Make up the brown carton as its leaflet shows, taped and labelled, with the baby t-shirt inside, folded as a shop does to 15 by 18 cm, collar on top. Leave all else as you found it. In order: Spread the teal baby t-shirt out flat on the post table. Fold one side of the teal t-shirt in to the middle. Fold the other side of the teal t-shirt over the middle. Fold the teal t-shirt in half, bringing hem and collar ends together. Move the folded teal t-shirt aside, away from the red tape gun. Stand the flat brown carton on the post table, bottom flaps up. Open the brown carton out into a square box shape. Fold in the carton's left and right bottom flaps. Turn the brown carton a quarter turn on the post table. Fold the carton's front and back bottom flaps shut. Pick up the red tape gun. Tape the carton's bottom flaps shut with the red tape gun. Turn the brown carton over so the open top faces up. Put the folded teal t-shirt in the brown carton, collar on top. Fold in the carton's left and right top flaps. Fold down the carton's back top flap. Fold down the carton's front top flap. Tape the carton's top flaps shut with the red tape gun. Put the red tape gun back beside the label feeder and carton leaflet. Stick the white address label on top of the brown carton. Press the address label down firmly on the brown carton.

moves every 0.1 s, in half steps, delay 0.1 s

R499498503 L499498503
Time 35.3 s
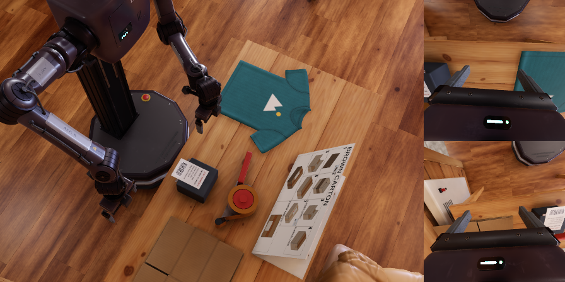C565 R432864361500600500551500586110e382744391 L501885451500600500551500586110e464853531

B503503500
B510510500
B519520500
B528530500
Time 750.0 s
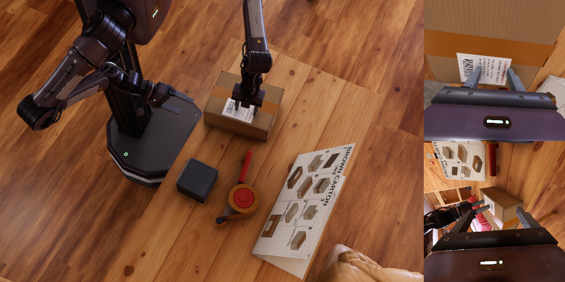C565 R481862452585550485451587509099e376798412 L536879458498600494595500470058e534786532

hold
L496504506498500501509
hold
L498506505
hold
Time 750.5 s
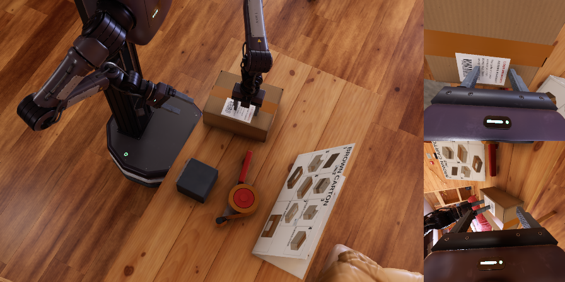C565 R481862452585550485451587509099e376798412 L536879458497600493595500470067e534786532

L498504505499500498508
hold
hold
L497506503
L497506503500500500509
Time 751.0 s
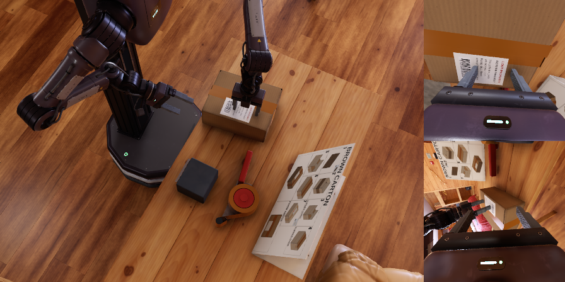C565 R481862452585550485451587509099e376798412 L536879458498600493595500470075e534786532

L497504503
hold
hold
L498506505
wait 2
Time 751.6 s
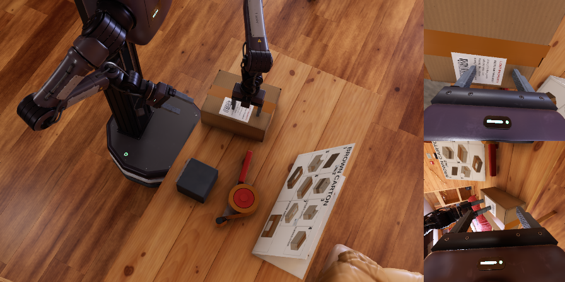C565 R481862452585550485451587509099e376798412 L536879458497600493595501470083e534786532

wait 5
L501506504
L503506503
L505506502
L509506501
L513506500
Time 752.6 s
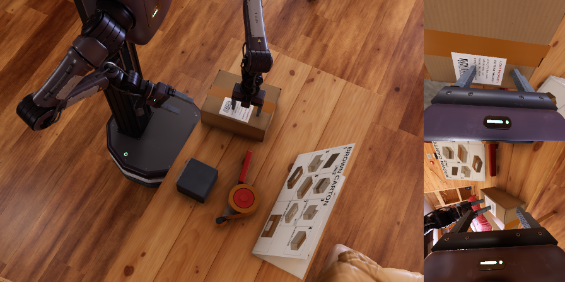C565 R481862452585550485451587509099e376798412 L536879458497600493595501470084e534786532

L515506499
L515506499
L515506499
L515506499
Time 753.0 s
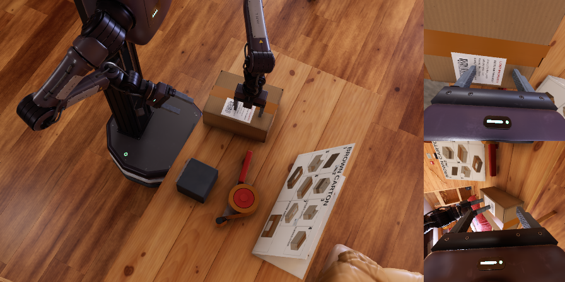C565 R481862452585550485451587509099e376798412 L539879457497600493595501470084e533786531

L515506499
L516506499
L516506499
L516506499
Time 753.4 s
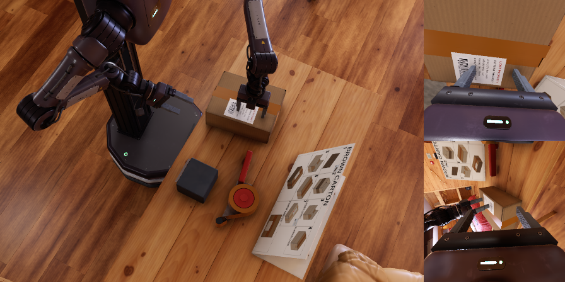C565 R481862452585550485451587509099e376798412 L541879456497600493595501470084e533786529

L515506499
L515506499
L515506499
L515506499499500498500
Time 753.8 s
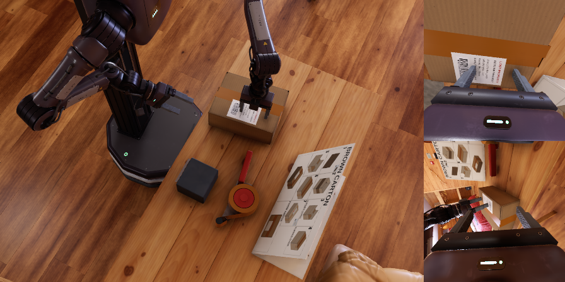C565 R481862452585550485451587509099e376798412 L544879455497600493595501470084e532785527

L513506500
L511506500
L509506501
L509506501
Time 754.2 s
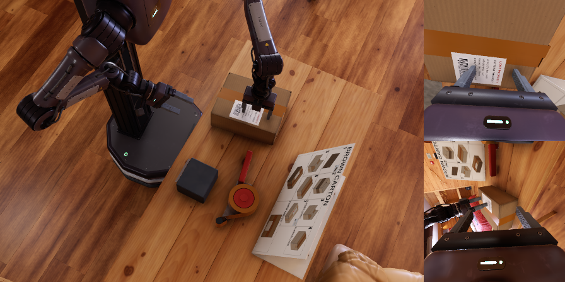C565 R481862452585550485451587509099e376798412 L546879454497600493595501469084e531785526

hold
L505506502
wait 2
L503498501
L503498503
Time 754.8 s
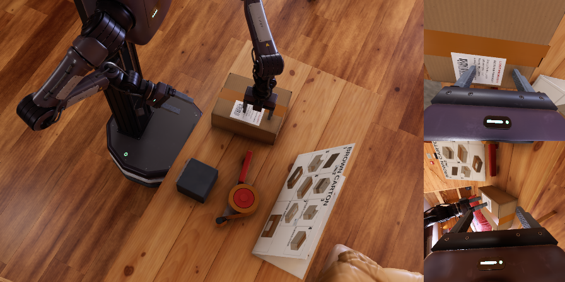C565 R481862452585550485451587509099e376798412 L547879454497600493595501470084e531785526

L503492501
L499486503
L497486503
L496490506499500498497
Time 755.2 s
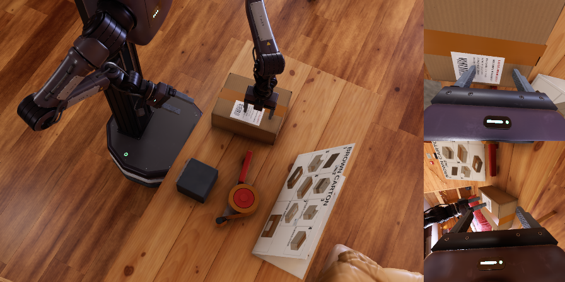C565 R481862452585550485451587509099e376798412 L547877454498600493595500470084e532784527

L494494508
L491496512
L484498516500500500495
L479498520502500499495
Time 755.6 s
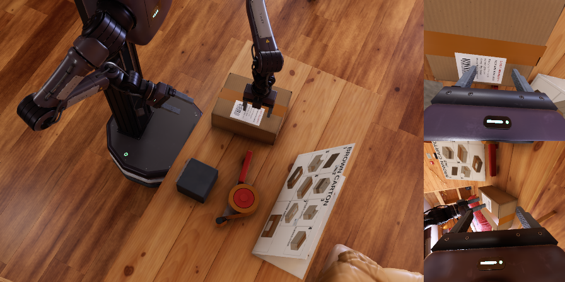C565 R481862452585550485451587509099e376798412 L545877456498600493595499470079e534784530

L478498522
L478498522
L482498521502500499500
L483498519502500499497
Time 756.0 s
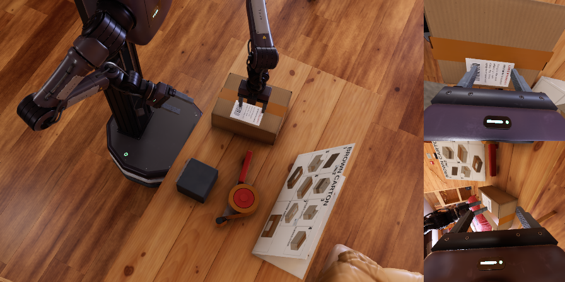C565 R481862452585550485451587509099e376798412 L541876460499600494595499470076e535785534

L488500513
L494502508
L498504505
L499508504
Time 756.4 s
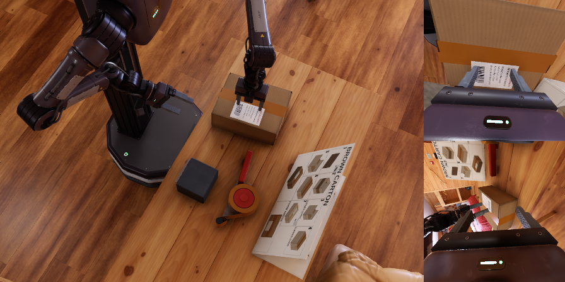C565 R481862452585550485451587509099e376798412 L539877462499600495595499470073e536785536

L499510504
L499508503
hold
L499500503
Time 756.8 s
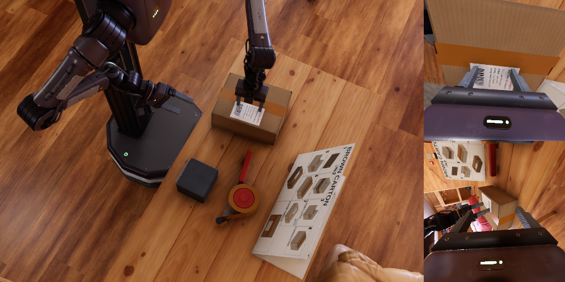C565 R481862452585550485451587509099e376798412 L540879462499600495595499470073e535786535

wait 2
L499500503
L499504503
L499506503
hold
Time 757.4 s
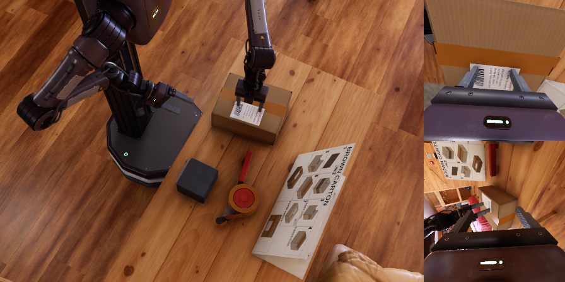C565 R481862452585550485451587509099e376798412 L539879462499600495595499470073e535786535

L499506503
L499508503
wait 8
L499498503
hold
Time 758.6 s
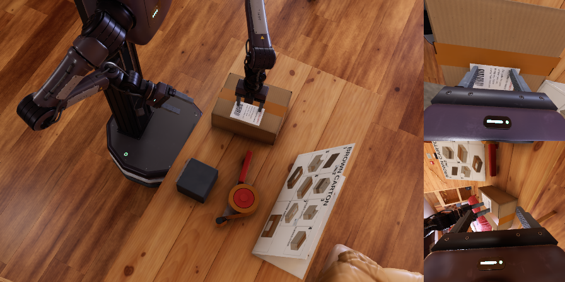C565 R481862452585550485451587509099e376798412 L539879462499600495595500470073e535786535

L498492501
L496488501
L495488498
L494492494
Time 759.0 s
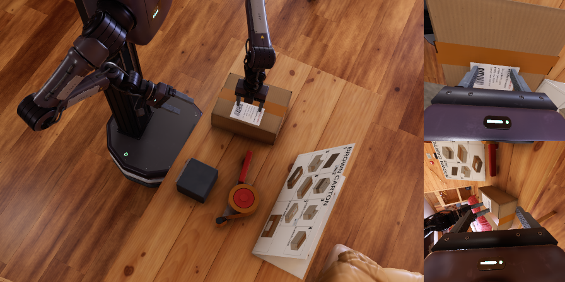C565 R481862452585550485451587509099e376798412 L539878462499600495595499470073e535786535

L490494482
L486496473
L482498468
L483498470
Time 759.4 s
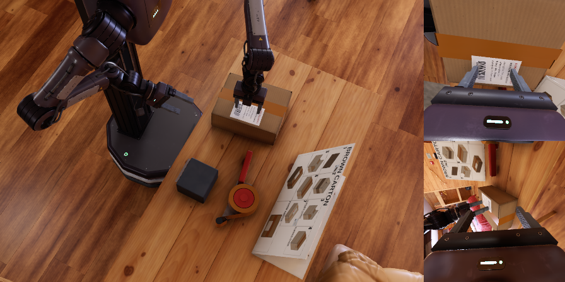C565 R481862452585550485451587509099e376798412 L537877457499600495595499470073e533786530

L488498479
L494500489
L497504497
L498506501
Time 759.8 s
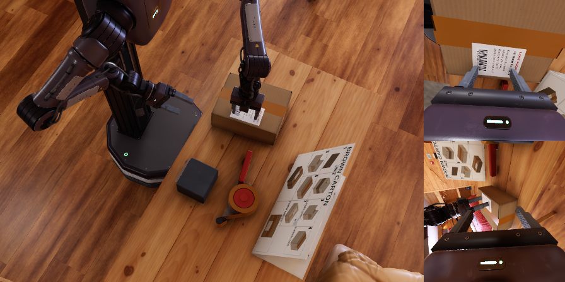C565 R481862452585550485451587509099e376798412 L535877452499600495595499470073e531786526

L499508503
L499506503
L499502503
hold
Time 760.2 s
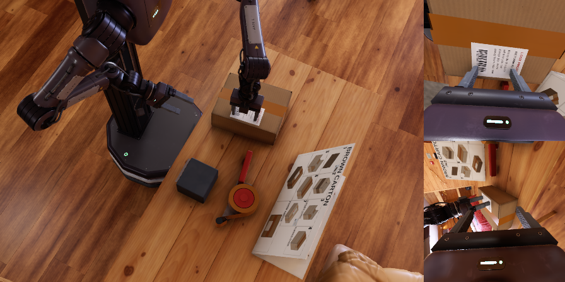C565 R481862452585550485451587509099e376798412 L535879452499600495595499470073e531787526

hold
L499500503
L499504503
L499506503
hold
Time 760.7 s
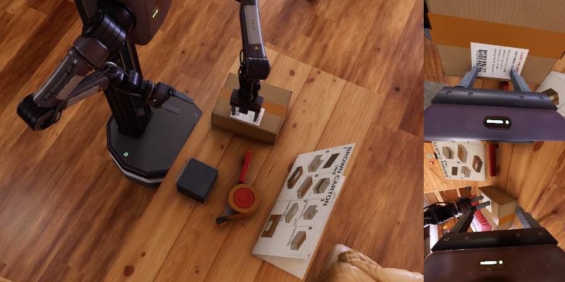C565 R481862452585550485451587509099e376798412 L535879452499600495595499470073e530787525

L499506503
hold
L499508503
hold
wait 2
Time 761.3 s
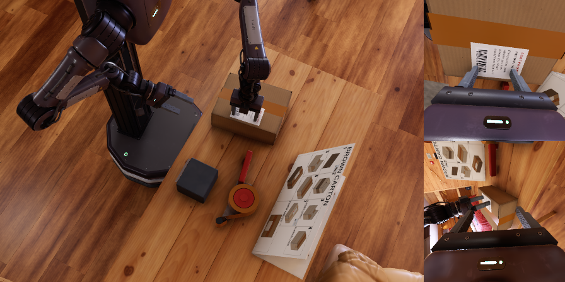C565 R481862452585550485451587509099e376798412 L535879452499600495595500470073e530787525

hold
L499506503
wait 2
L499500503
hold
L499494503
L499486504
L499480504
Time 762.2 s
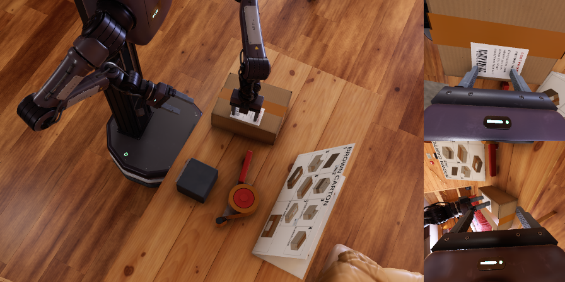C565 R481862452585550485451587509099e376798412 L535878452499600495595500470073e531786526

L499478504
L499476504
L499474504500502500504
L498472507
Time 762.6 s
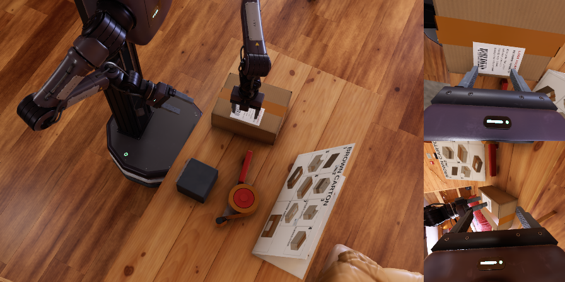C565 R481862452585550485451587509099e376798412 L535874453499600495595499470073e532785527

L500470513500500500508e511478513
L501466521e517466517
L501462527500500500512e519458519
L500458532e519456525
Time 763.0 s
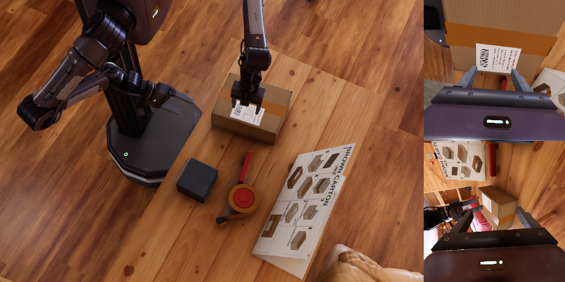C565 R481862452585550485451587509099e376798412 L535867456499600495595499469085e536778531

L500456536500500500504e519456529
L499460540e518456532
L499460540500500500505e516458533
L499464540e513454531
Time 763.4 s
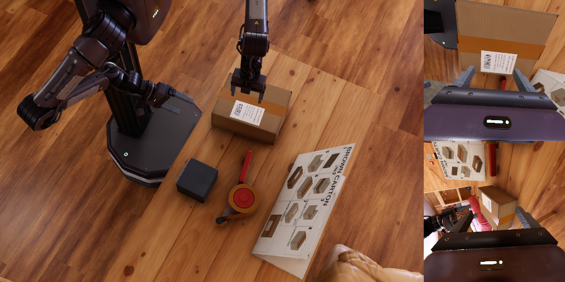C565 R481862452585550485451587509099e376798412 L536859462500600495595499469089e539770537

L502466542e509456533
L502470544499500503500e509456539
L499474547499500503504e506458542
L499474553498500501500e507472551
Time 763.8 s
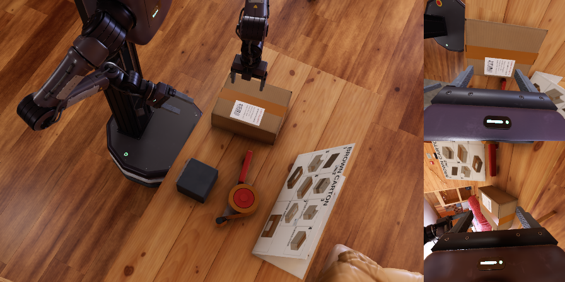C565 R481862452585550485451587509099e376798412 L536851472499600494595499469098e542758547

L501474559496500501503e508484565
L502472561494500502500
L502476565494500502500
L502476565494500502500
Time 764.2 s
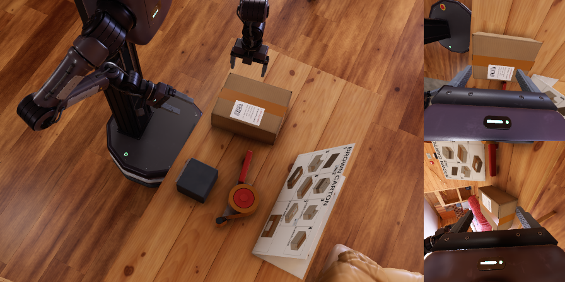C565 R481862452585550485451587509099e376797412 L536845484498600491595499469101e543755563

L501478563494500502504
L500480559494500502500
L499482553494500502503
L501484546494502502500
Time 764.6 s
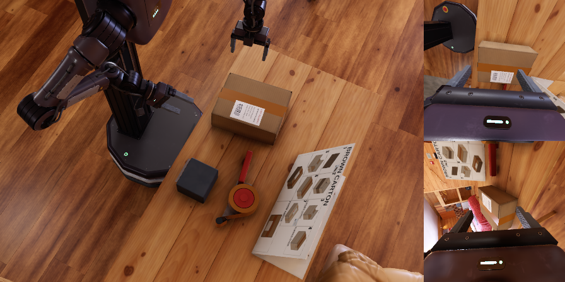C565 R481862452585550485451587509099e376797412 L537841498497599486595499469108e540754580

L501486540
L499492528497500503500
L498496518e491494518
L499498509
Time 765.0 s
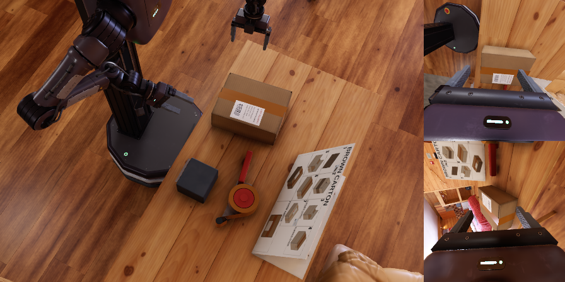C565 R481862452585550485451587509099e376797412 L537839505495598483595499469108e538754588

hold
L498498501
hold
hold
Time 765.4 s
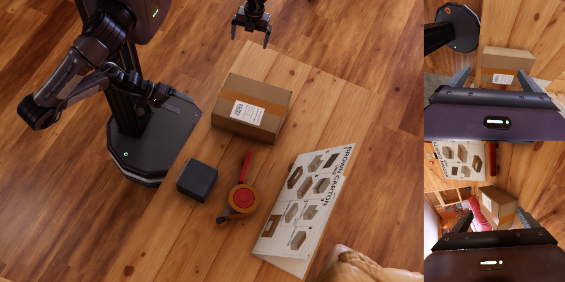C565 R481862452585550485451587509099e376798412 L537838505495598483595500469108e537753589

hold
hold
hold
hold
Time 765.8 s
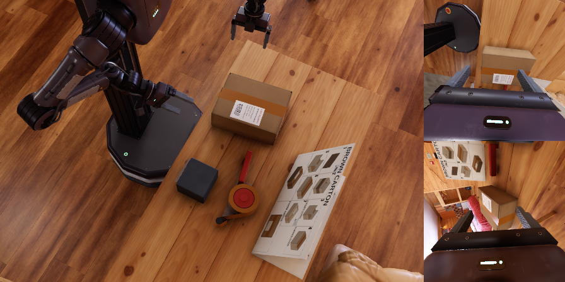C565 R481862452585550485451587509099e376798412 L537838506495598483595500469108e537753589

hold
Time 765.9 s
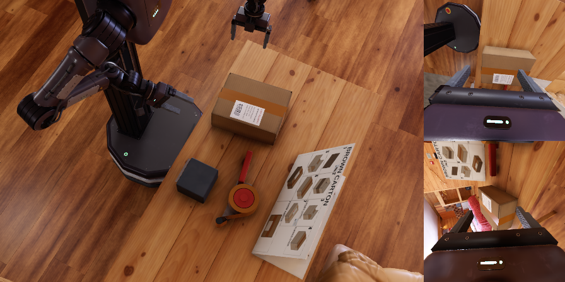C565 R481862452585550485451587509099e376798412 L537838506495598483595500469108e538753589

hold
hold
hold
hold
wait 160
done
